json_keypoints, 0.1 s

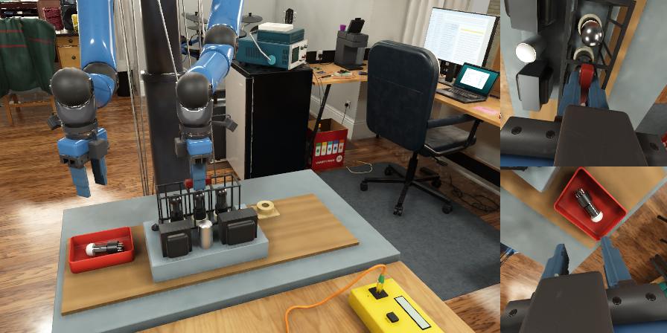R 560 -315 191, 0 1 -100, 73 -69 -1, 46. L 606 -86 175, 0 0 -100, -100 6 0, 14. Base. Camera 1378 -296 634, -81 36 -46, 40 92 2
{"right": {"points": [560.7, -316.1, 311.1, 536.3, -292.8, 191.3, 584.3, -337.9, 190.9]}, "left": {"points": [606.3, -85.6, 294.5, 589.1, -84.8, 174.6, 622.6, -86.8, 174.5]}, "base": [0.0, 0.0, 0.000]}

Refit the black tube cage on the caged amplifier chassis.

{"right": {"points": [560.3, -316.1, 311.3, 535.9, -292.8, 191.5, 583.9, -337.9, 191.1]}, "left": {"points": [606.4, -85.7, 289.1, 596.2, -85.3, 169.1, 616.1, -86.5, 169.1]}, "base": [0.0, -0.1, 0.000]}
